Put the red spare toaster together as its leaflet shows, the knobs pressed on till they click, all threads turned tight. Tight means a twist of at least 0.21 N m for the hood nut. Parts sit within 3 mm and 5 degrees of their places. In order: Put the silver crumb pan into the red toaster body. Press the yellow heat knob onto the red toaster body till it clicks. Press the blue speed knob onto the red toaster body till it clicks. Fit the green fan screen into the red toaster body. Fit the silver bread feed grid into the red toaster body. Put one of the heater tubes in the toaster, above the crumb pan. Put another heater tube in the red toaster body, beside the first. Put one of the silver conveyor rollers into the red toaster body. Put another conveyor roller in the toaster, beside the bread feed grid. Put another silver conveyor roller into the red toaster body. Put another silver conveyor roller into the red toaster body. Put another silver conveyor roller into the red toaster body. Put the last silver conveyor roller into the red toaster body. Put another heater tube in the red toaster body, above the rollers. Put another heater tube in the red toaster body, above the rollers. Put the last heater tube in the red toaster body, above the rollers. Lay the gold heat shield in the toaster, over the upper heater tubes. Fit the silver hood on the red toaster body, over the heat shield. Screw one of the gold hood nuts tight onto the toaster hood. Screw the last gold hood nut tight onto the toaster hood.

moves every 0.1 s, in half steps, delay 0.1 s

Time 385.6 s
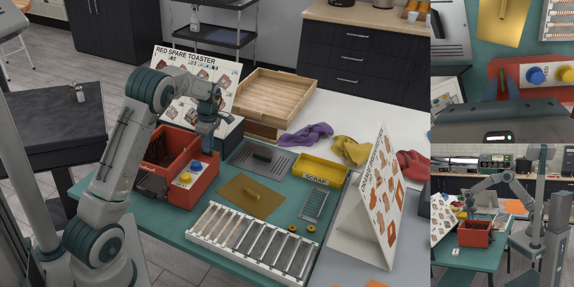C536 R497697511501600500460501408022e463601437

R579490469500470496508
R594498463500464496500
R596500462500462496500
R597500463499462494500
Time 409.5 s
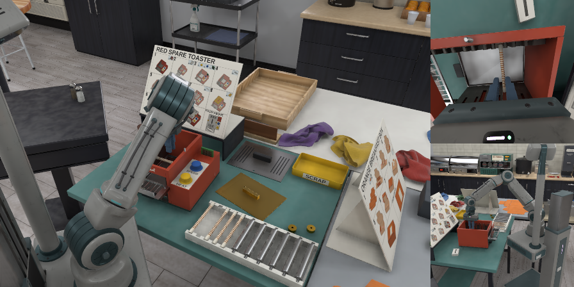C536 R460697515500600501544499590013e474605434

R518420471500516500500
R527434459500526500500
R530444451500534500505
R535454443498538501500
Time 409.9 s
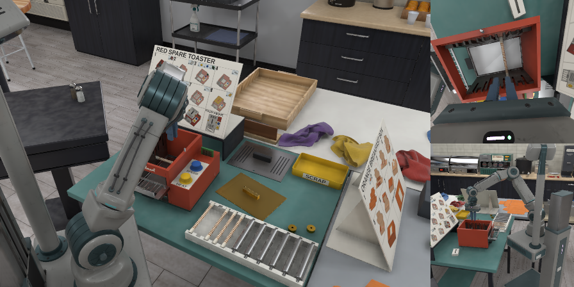C536 R465683507500600501558499581018e471597422

R537466440498540501500
R539480439498540501500
R537492440500540500500
R538508441500538500500
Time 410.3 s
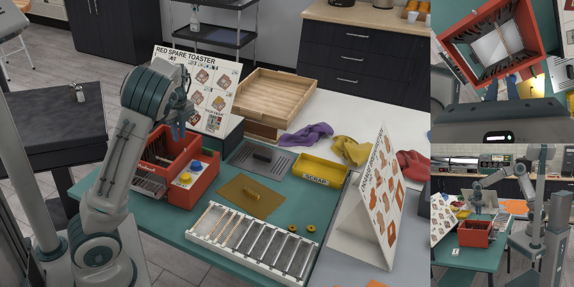C536 R473678495500600501579500562018e465590411

R538522441500538500500
R538538441498538501500
R536548442498540501500
R536554442500540500500
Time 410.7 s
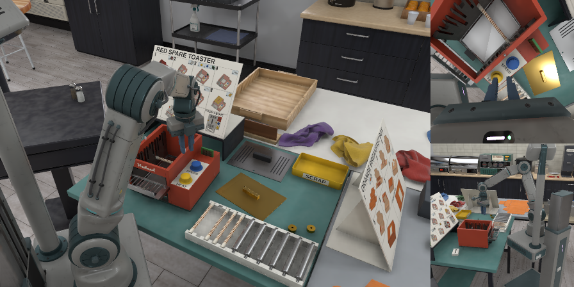C536 R480685483500600500592500538018e462587405

R536554442500540500500
R536554442500538500500
R537556444499538498500
R536556442499538498500
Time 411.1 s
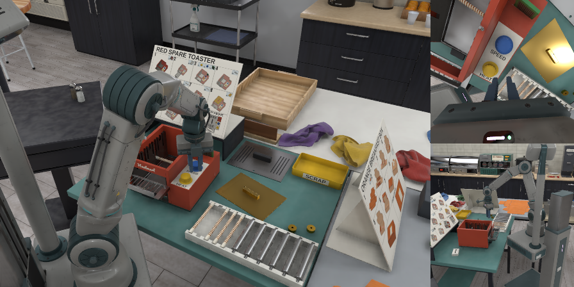C536 R488696472500600501599500511018e462587403

R536554442500540500500
R536554442500540500500
R537554444500540500500
R537556444500538500500
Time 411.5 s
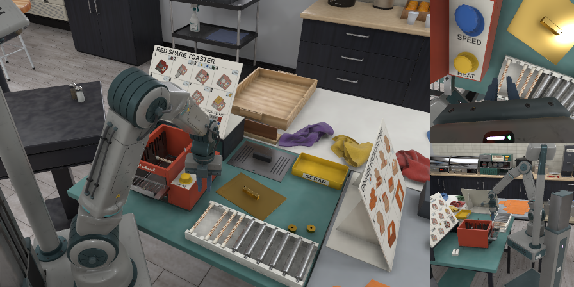C536 R495707460500600500599500483018e466588402

R536554442500538500500
R533552444500536500500
R530546451499534498500e529514495
R523536464499526498500
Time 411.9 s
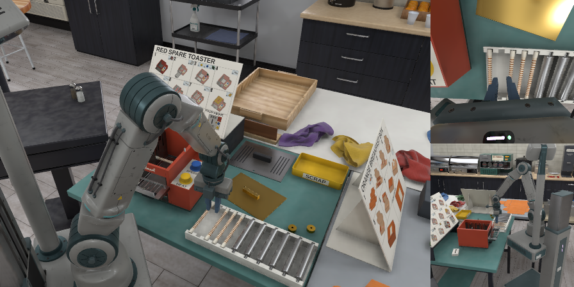C536 R502718449500600500591500459018e472591401

R517522477500516500500
R507510489500508500500
hold
hold
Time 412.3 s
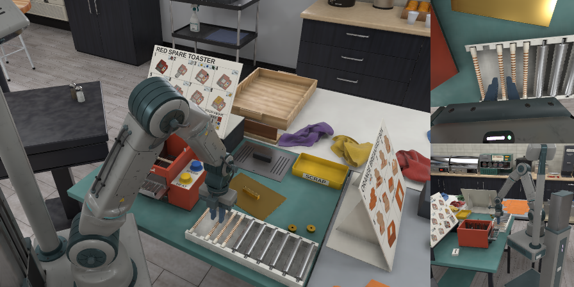C536 R504721446500600500587500452018e474592401

hold
hold
R500508500
R500516500
R500522500
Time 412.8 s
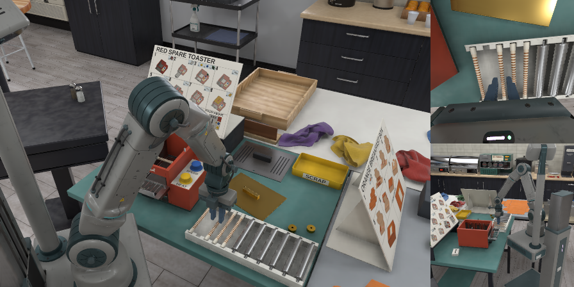C536 R504722446500600500588500452018e475593402

R500522500
R500522500
R500520500
R500512500
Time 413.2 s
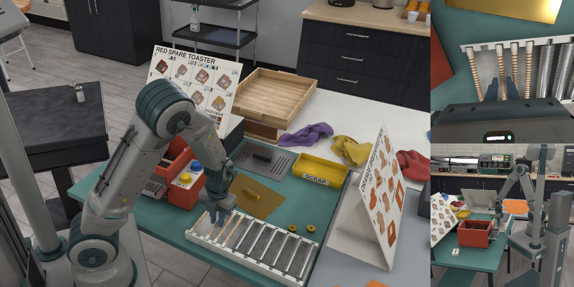C536 R504727446500600500588500452018e478595404

hold
R500500500
R500500500502500499489
hold
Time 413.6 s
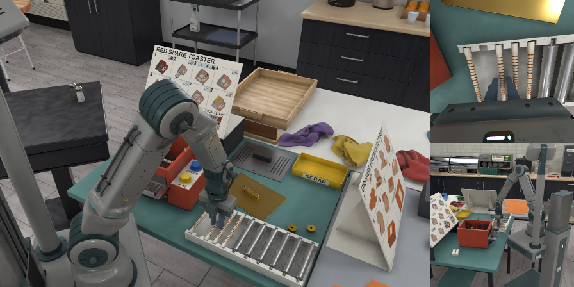C536 R504728446500600501588500452013e478595404

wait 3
R500500500500500500497
R500500500500500500497
R500500500500500500497
R500500500500500500497
R500498500500500500497
R500484500500500500497
R500466500500500500497
